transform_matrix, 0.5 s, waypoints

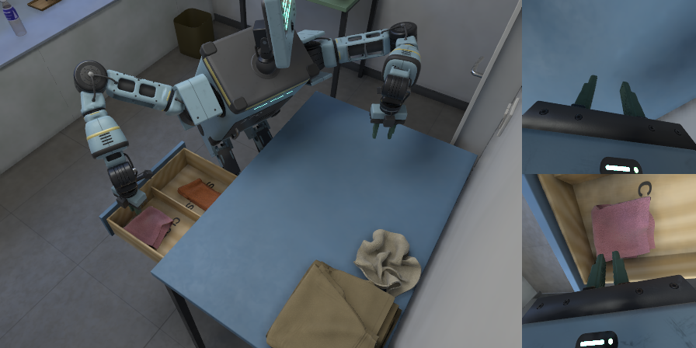R 137 -567 780, -9 -2 -100, 91 41 -9, 13. L 467 267 931, 1 -1 -100, 63 78 0, 41. Base. Camera 1080 -635 1962, -53 34 -77, 56 83 -3
right matrix: -0.413 0.906 -0.092 0.137 0.910 0.413 -0.022 -0.567 0.018 -0.093 -0.995 0.780; gripper: 0.013
left matrix: -0.776 0.630 0.011 0.467 0.630 0.776 -0.007 0.267 -0.013 0.002 -1.000 0.931; gripper: 0.041
base: 0.000 0.000 0.000

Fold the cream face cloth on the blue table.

right matrix: -0.418 0.908 -0.037 0.134 0.908 0.419 -0.001 -0.566 0.014 -0.034 -0.999 0.807; gripper: 0.017
left matrix: -0.776 0.630 0.011 0.468 0.630 0.776 -0.007 0.267 -0.013 0.002 -1.000 0.931
